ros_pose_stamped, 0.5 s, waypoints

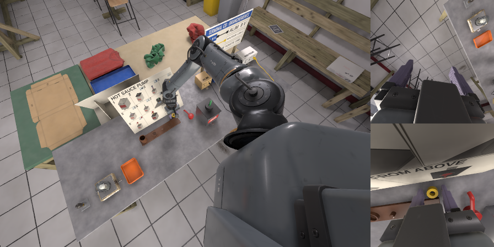R 348 -503 833, 0 0 -100, -69 -72 0, 45. L 423 358 1284, 0 0 -100, 0 -100 0, 94. Base. Head -79 66. Camera 171 -59 1717, 8 -40 -91, -98 -19 0
right_pose: {position: {x: 0.3477, y: -0.5033, z: 0.8335}, orientation: {x: 0.929, y: -0.371, z: -0.002, w: 0.000}}
right_gripper: {position: 0.0455}
left_pose: {position: {x: 0.4235, y: 0.3578, z: 1.2837}, orientation: {x: -1.000, y: 0.000, z: 0.000, w: 0.000}}
left_gripper: {position: 0.0940}
base: {forward: 0.0000, left: 0.0000, turn_left: 0.000}
head: {pan: -1.381, tilt: 1.147}

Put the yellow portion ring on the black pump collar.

right_pose: {position: {x: 0.3476, y: -0.5040, z: 0.8334}, orientation: {x: 0.929, y: -0.371, z: -0.001, w: 0.000}}
right_gripper: {position: 0.0035}
base: {forward: 0.0000, left: 0.0001, turn_left: 0.000}
